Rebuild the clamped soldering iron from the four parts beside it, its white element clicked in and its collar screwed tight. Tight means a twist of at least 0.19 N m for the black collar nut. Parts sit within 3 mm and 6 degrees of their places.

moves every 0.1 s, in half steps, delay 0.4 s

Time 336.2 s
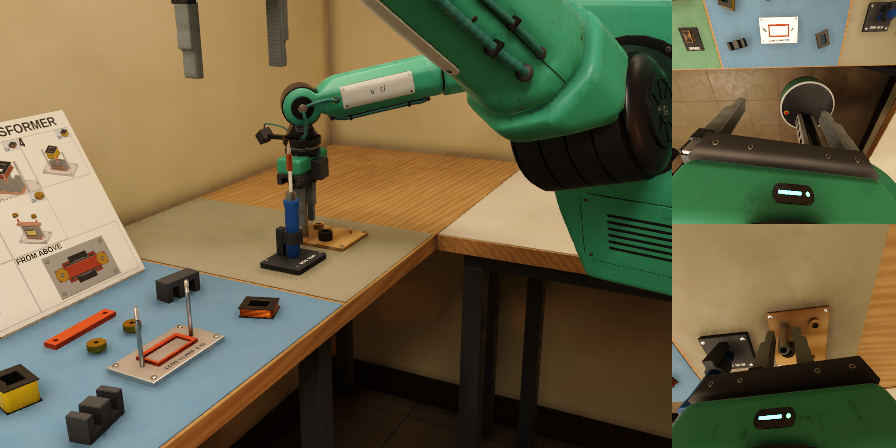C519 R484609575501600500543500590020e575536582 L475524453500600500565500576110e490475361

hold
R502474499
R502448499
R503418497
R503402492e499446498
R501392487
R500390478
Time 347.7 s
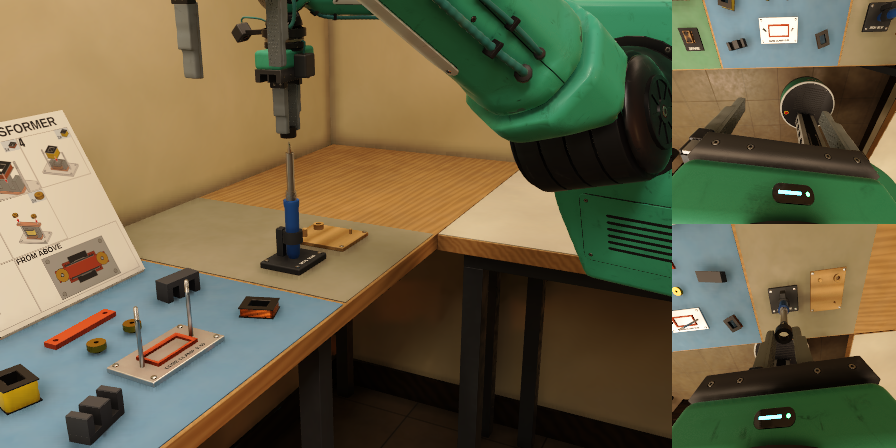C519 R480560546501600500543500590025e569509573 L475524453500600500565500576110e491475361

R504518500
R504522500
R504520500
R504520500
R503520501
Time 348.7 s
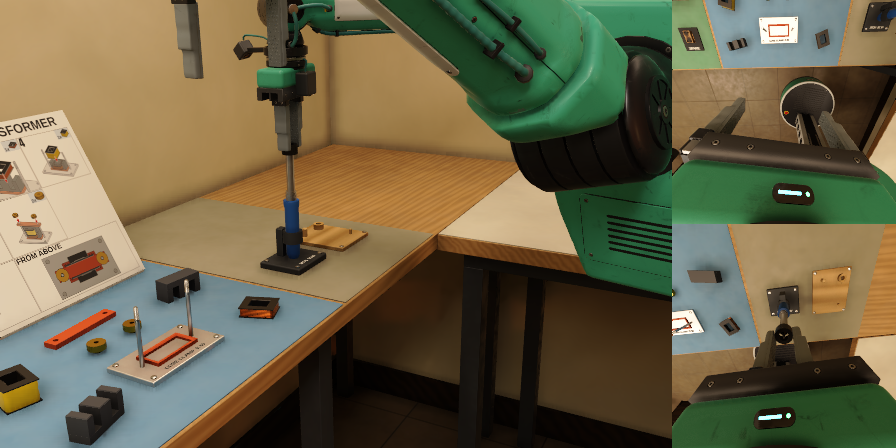C519 R480568546501600500543500590025e569513574 L475524453500600500565500576110e491475361

hold
R502516499
R502536499
R502548499
R502548499
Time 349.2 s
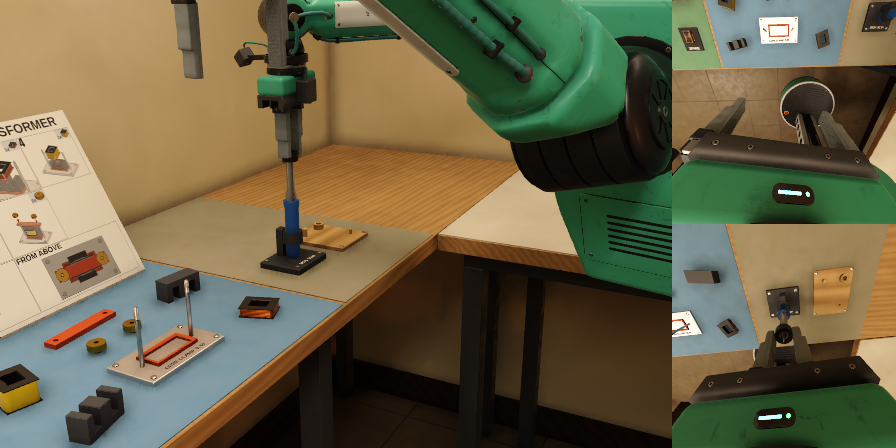C519 R481570546500600500543500590025e569514574 L475524453500600500565500576110e491475361

R504538499
R504524499
R503518501
R503514501
R503508501
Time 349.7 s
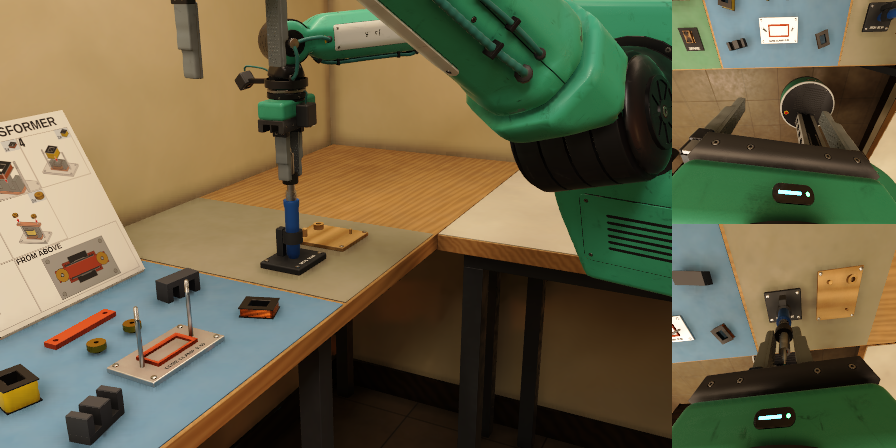C519 R480581545501600500543500590025e569520575 L475524453500600500565500576110e491475361

hold
hold
R503500501500546500500
R502500499500590500500e496494495
R502500499500606500500
R502500499500606500500
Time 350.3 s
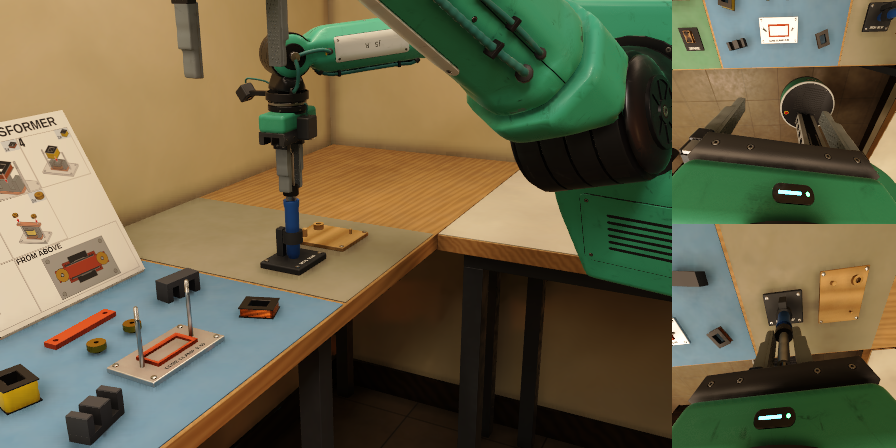C519 R480584545500600500543500590025e569522575 L475524453500600500565500576110e491475361

R503500501500608500500
R503500501500608500500e495488493
R503500501500606500500
R503500501500606500500
R503500501500608500500
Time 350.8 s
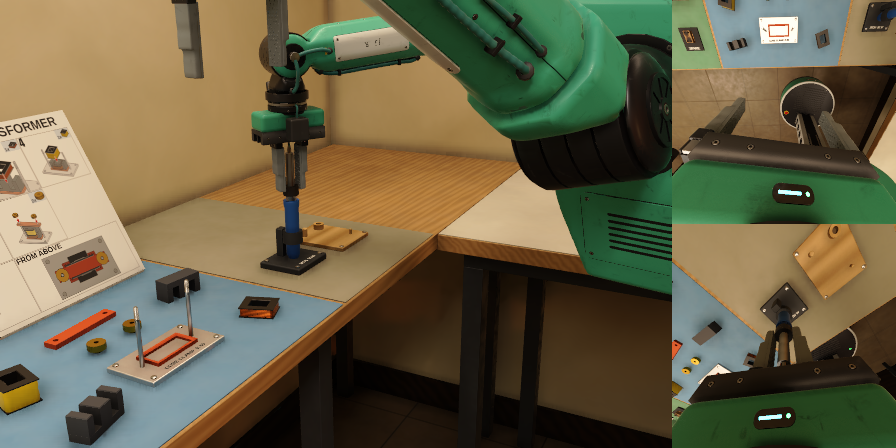C519 R480584545500600500595500530025e568520575 L475524453500600500565500576110e490475361

R503500501500608500500
R503500501500608500500
R503500501500608500500
R503500501500606500500
R503500501500606500500e494486491
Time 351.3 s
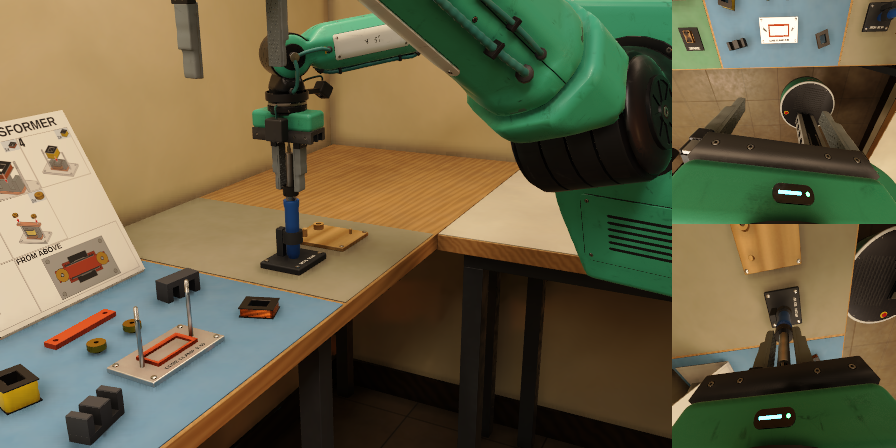C519 R480584545500600500577500436025e568517574 L475524453500600500565500576110e491475361

R503500501500606500500
R503500501500606500500
R503500501500608500500
R503500501500608500500
R504500500498606501500
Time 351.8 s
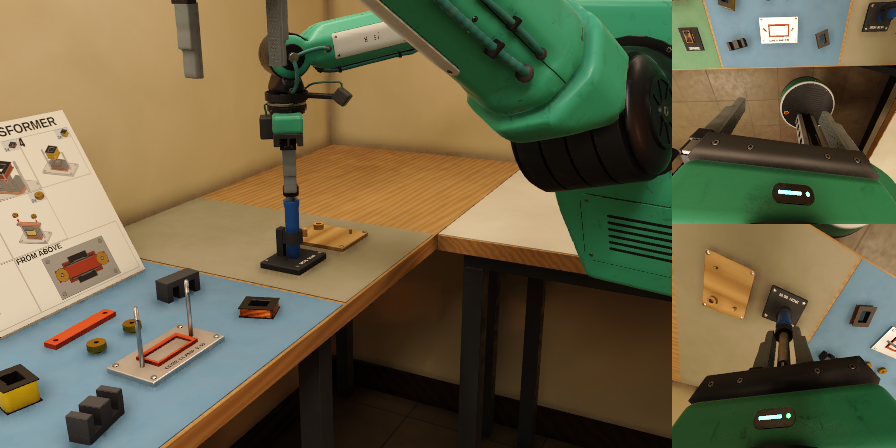C519 R480584545501600501488501401025e568513573 L475524453500600500565500576110e490475361

R504500500498606501500e496482491
R503500501500608500500
R502500499500608500500
R502500499501606502500
R502500499500606500500
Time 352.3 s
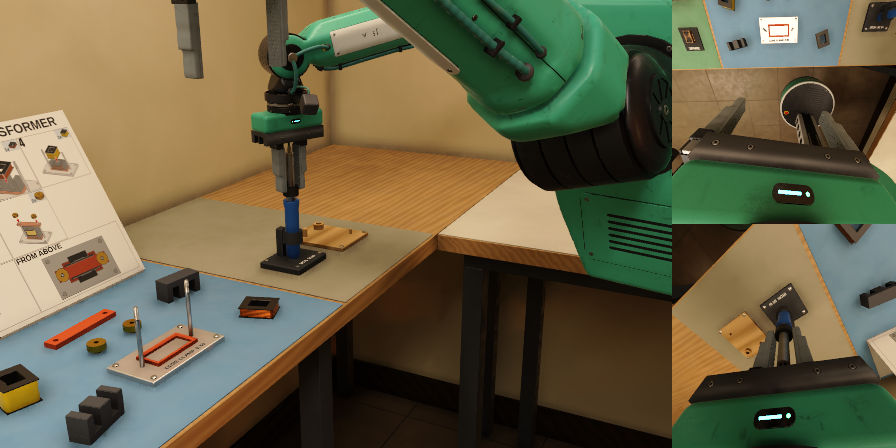C519 R480585546501600500410501456025e568509571 L475524453500600500565500576110e490475361

R502500499500606500500
R502500499500600500500
R502500499500562500500
R502500499500524500500
hold
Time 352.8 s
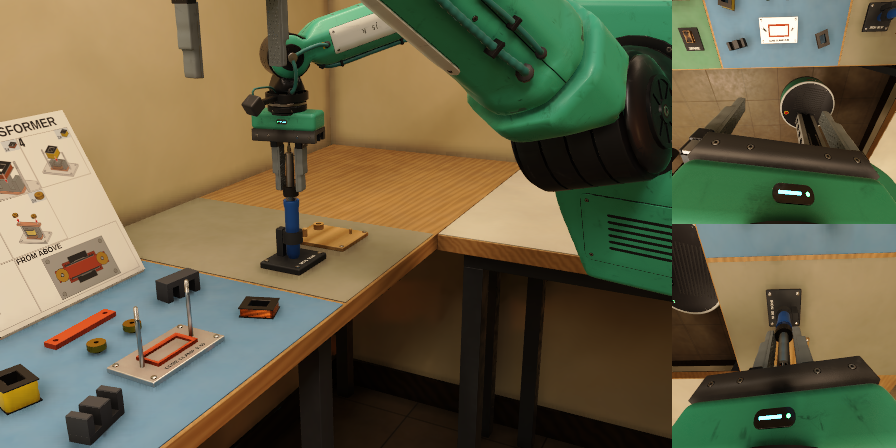C519 R480585546501600500415501552025e567504569 L475524453500600500565500576110e490475361

hold
R503498501500500500500
hold
hold
hold
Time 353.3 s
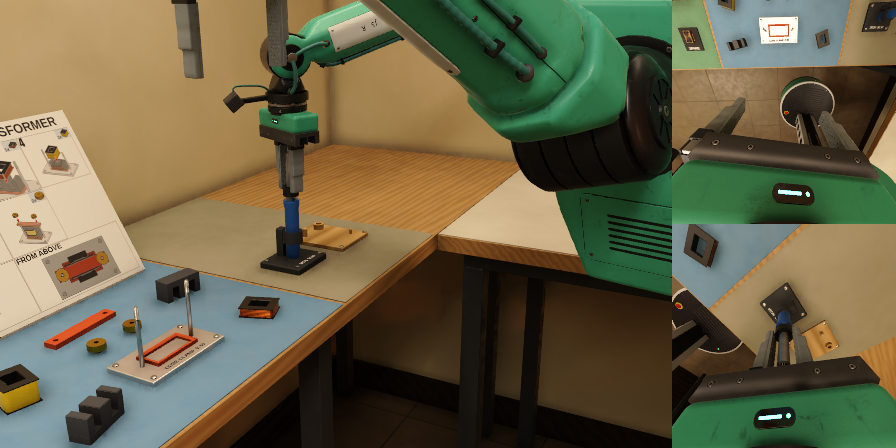C519 R480585546501600500441500581025e567502568 L475524453500600500565500576110e490475361

R502498499500500500510
R502498499500500500508
R502498499500496500500
R504498500500460500500
R504498500500416500500
R502500499498394501500
R503500501500392500500
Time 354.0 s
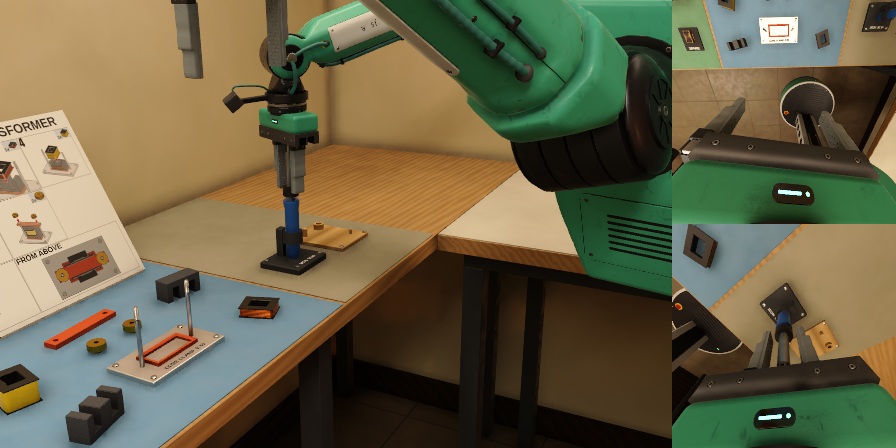C519 R480585546501600500441500581033e567502567 L475524453500600500565500576110e491475361

R503498501500392500500
R502496499500390500500
R502498499501390502500
R504498499501390502500
R504498500500390500500
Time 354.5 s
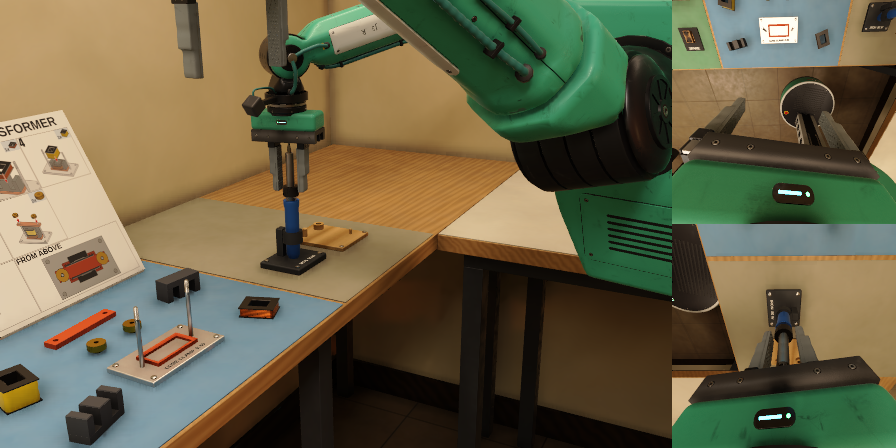C519 R480585546501600500401501512033e567508570 L475524453500600500565500576110e491475361

R503498501500390500500e496516501
R503498501500390500500
R504496499500390500500
R504498499500390500500
R503500501500390500500
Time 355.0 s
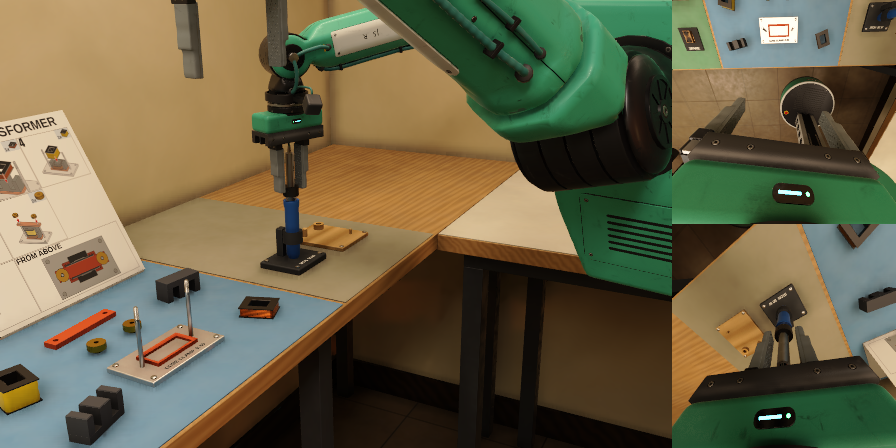C519 R480585545501600500438501421033e568512572 L475524453500600500565500576110e491475361

R503498501500390500500
R502498499500390500500
R504498499498390501500e498510501
R504498499500390500500
R504496500500390500500
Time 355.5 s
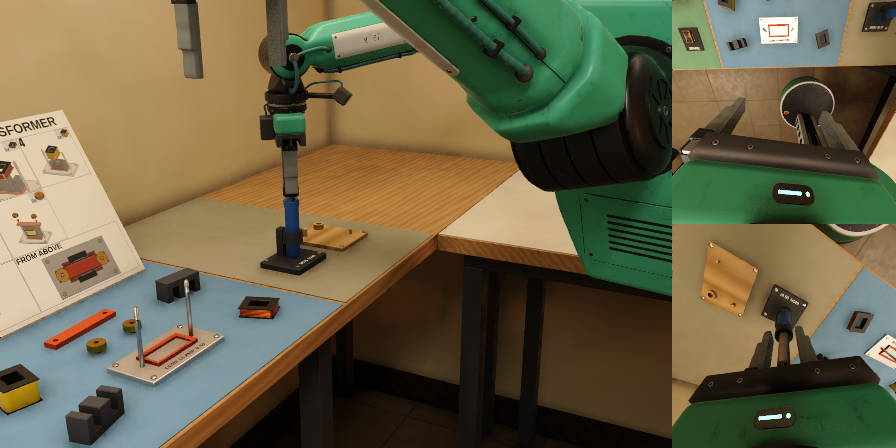C519 R480585546501600501535500406033e568516574 L475524453500600500565500576110e491475361

R504498500500390500500
R503498501500390500500
R502498499500390500500
R502498499500390500500
R504498500500390500500
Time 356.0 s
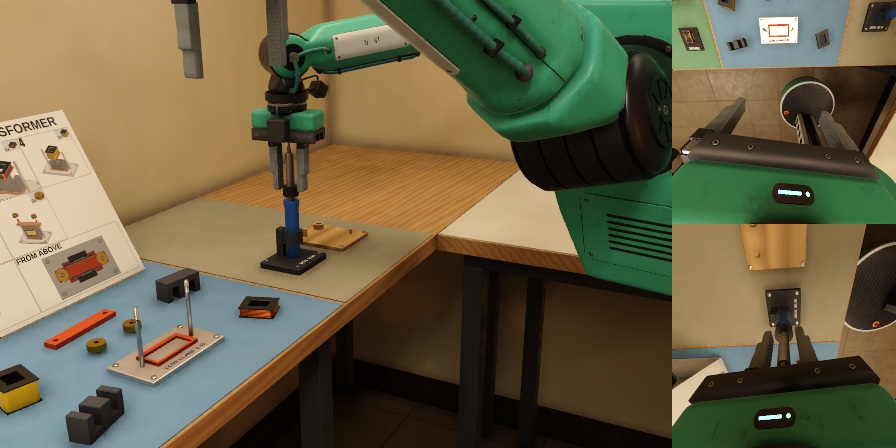C519 R480584545501600500598499482033e568519574 L475524453500600500565500576110e490475361

R503498501500390500500
R503498501500392500500e497504497
R503498501500426500500
R502498499500470500500
hold
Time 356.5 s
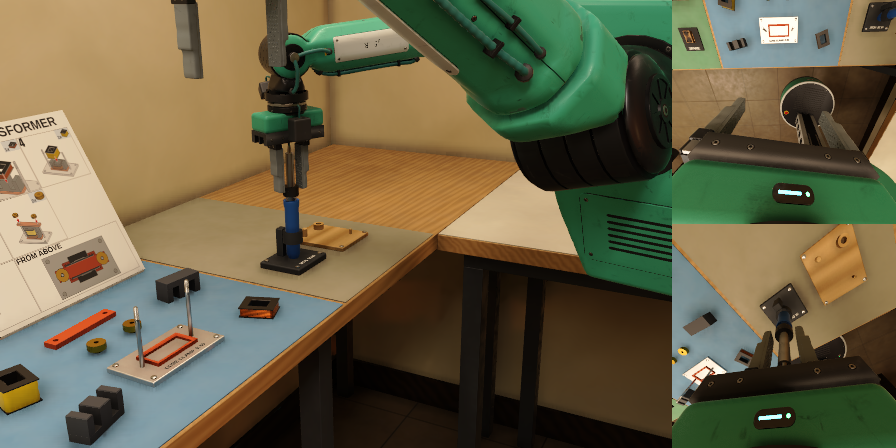C519 R480584545501600500566499575033e568522575 L475524453500600500565500576110e490475361

R504498500500500500486
hold
hold
hold
R502498499500504500500
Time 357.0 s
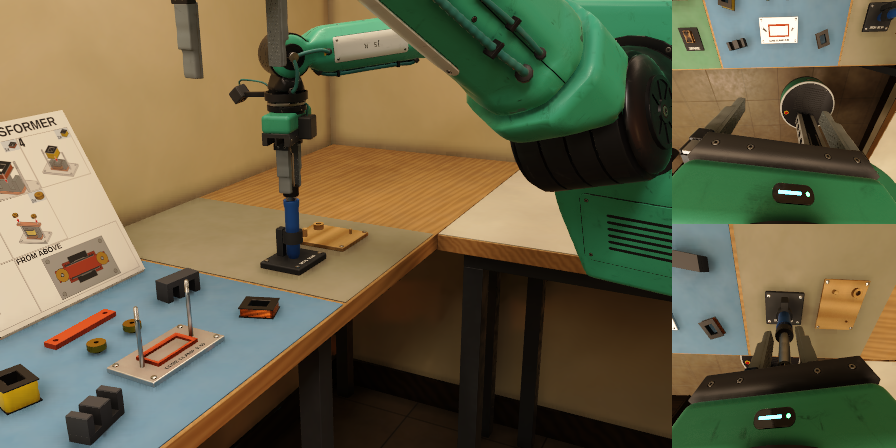C519 R480584545501600500528500596033e568522575 L475524453500600500565500576110e491475361

R502498499500538500500
R502498499500582500500
R502498499501606502500
R503498501501610502500
R503498501500612500500
